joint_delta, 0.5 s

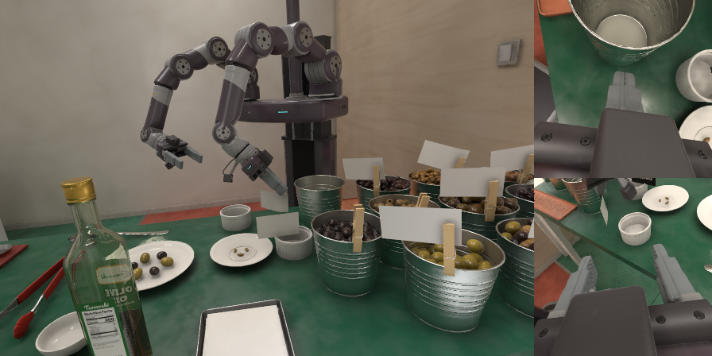R joints 17 51 48 57 -112 -78 24, 466 -101 168, 2 94 -34, 100 -3 -1, 68. L joints -13 59 23 77 140 -57 -20, 417 232 103, -28 62 -73, 91 41 0, 0. Torso joints 765. Camera 1052 690 376, -75 -60 -29, -61 79 -7

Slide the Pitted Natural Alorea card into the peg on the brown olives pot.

L500529507483491518515501
